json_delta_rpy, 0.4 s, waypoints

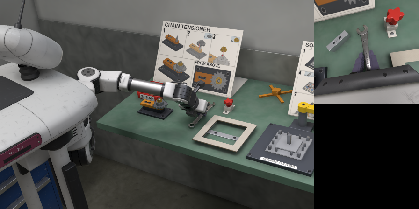R 850 -22 17, 63 15 -77, 23 -97 0, 17. Base. Camera -322 -1034 1000, 58 63 -51, 68 -72 -12

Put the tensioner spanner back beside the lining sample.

{"arm": {"position": {"x": -0.1, "y": 0.1, "z": -1.0}, "grip": 0.45}, "base": {"forward": 0.2, "left": 0.1, "turn_left": 0.0}}
